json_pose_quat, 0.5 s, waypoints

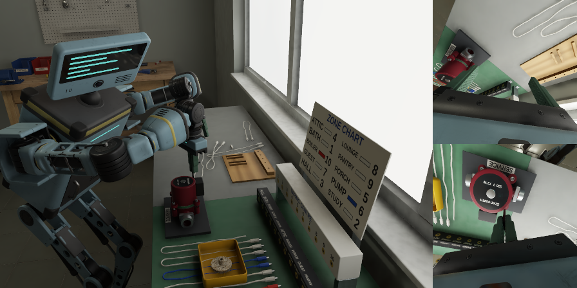R 519 8 167, -1 0 -100, -84 54 0, 4. L 446 192 199, 32 -15 -94, 42 91 0, 110. Base. Camera 997 -986 737, -33 85 -40, 94 35 -4
{"right": {"position": [0.519, 0.008, 0.167], "rotation": [0.003, 0.480, -0.878, -0.001], "gripper": 0.004}, "left": {"position": [0.446, 0.192, 0.199], "rotation": [0.174, 0.213, 0.961, -0.039], "gripper": 0.110}, "base": [0.000, 0.000, 0.000]}

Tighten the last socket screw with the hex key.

{"right": {"position": [0.517, 0.007, 0.166], "rotation": [0.001, 0.478, -0.878, 0.002], "gripper": 0.000}}
